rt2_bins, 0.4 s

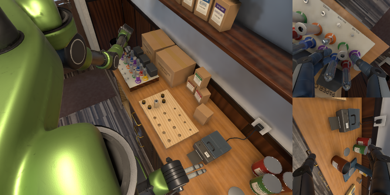R 362 -247 207, 68 -7 -73, 73 -7 68, 126, tips 0 -75 146, 12 74 147, -12 74 147. L 439 746 152, 4 -4 -100, -50 87 -6, 47, tips 0 32 145, 12 -31 147, -12 -33 146. Base. Camera 143 -291 996, 25 53 -81, 90 -44 -2

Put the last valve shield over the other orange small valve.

0 128 128 128 128 128 128 0 128 128 128 128 128 128 128 128 128 132 64 139 127 127 112 151 128 128 128 128 128 128 128 128 128 128 128 128
